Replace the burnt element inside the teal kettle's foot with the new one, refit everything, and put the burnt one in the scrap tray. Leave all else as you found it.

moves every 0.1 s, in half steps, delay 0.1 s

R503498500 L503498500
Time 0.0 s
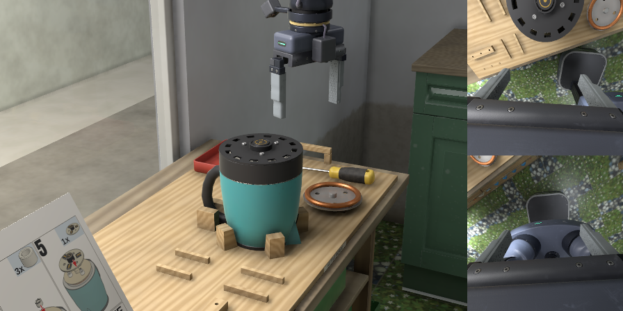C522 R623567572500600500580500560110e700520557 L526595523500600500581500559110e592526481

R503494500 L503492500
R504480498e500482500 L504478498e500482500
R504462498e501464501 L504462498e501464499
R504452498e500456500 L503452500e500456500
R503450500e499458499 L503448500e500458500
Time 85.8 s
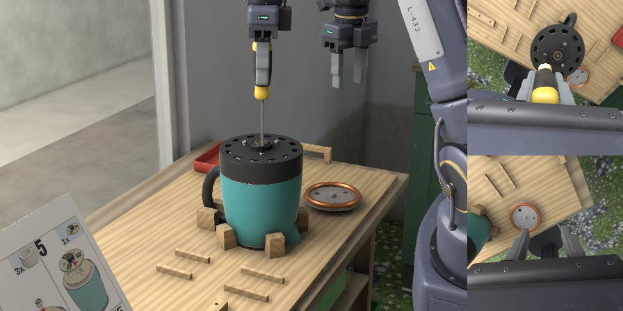C522 R555607598500600500581500559050e607509555 L508586536498600500496500600029e548513469

L501510499501384499500
L504510498500380500500
L503510500500382500500e528502529
L501510499500384500500
L501510499500390500500
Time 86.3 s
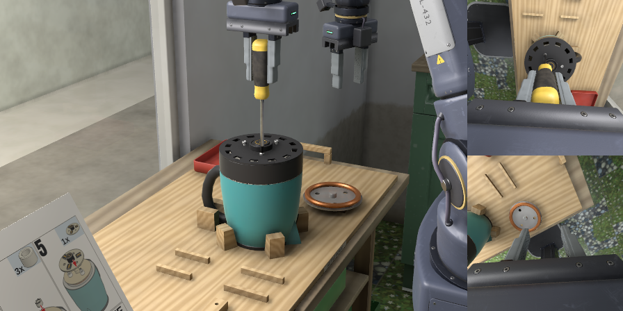C522 R555607598500600500581500559050e607509555 L508586536499600498409500541029e554513475

L501510499500428500500
L501510499500472500500
hold
hold
L503490497
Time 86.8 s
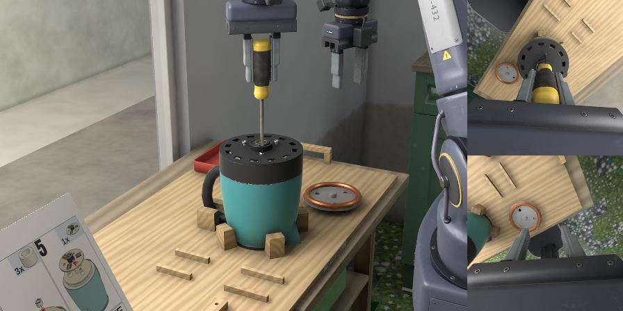C522 R555607598500600500581500559050e607509555 L508586536500600498401500490029e558513479

L503476497500508500500
L503476497500548500500
L503490497500592500500
L503498497501612499500
L503500497501616499500
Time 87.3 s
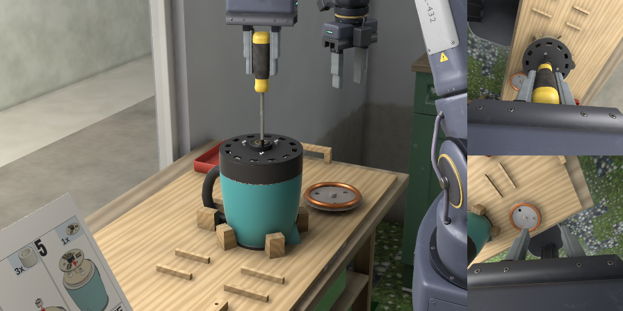C522 R555607598500600500581500559050e607509555 L508583536499600498410500545029e555513475

L503500497500616500500
L503500497500616500500
L501500496500618500500
L501500496500618500500
L501500496500616500500
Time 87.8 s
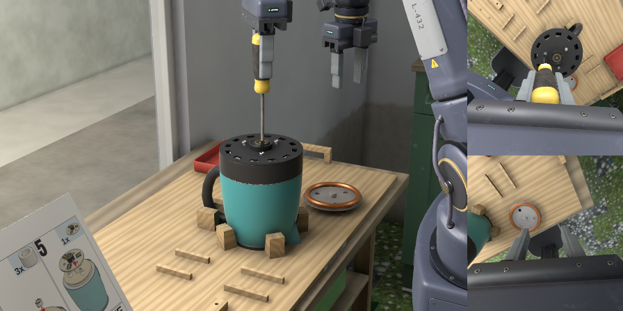C522 R555607598500600500581500559050e607509555 L508583536498600499487501599029e550513470

L500500497500618500500
L500500497500616500500
L503500497500614500500
L503500497500618500500
L500500497500616500500
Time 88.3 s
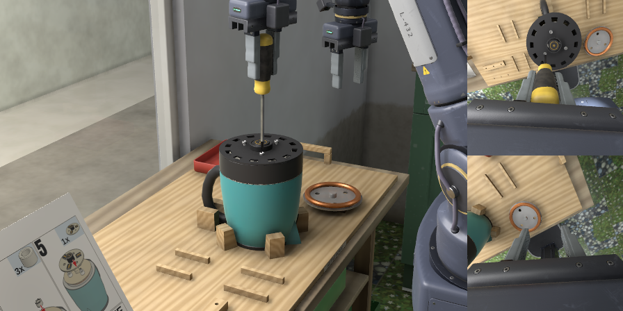C522 R555607598500600500581500559050e607509555 L508584536498600501583500556029e544514465

L500500497500616500500
L500500497500618500500
L501500499500618500500
L500500500500616500500
L500500500500616500500
